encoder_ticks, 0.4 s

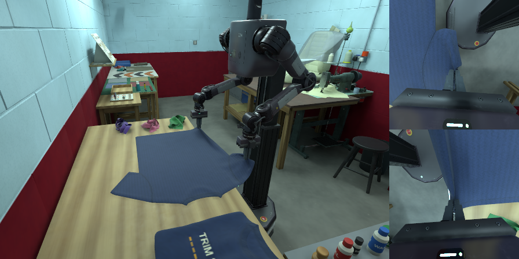R joints -34 5 4 109 -24 -74 -66, 259 -236 835, 0 1 -100, 100 -2 0, 4. L joints -53 -5 9 121 -12 -67 -90, 162 250 855, 0 0 -100, -100 3 0, 3. Torso joints 915. Base. Camera 716 1086 1463, -28 -86 -42, -95 31 0
1664,2104,2094,3286,1774,1210,1298,4,1442,1993,2150,3421,1914,1285,1025,3,915,0,0,2048

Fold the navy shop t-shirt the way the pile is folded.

1672,2074,2118,3318,1748,1167,1290,0,1465,1948,2177,3512,1866,1175,1025,0,915,0,0,2048
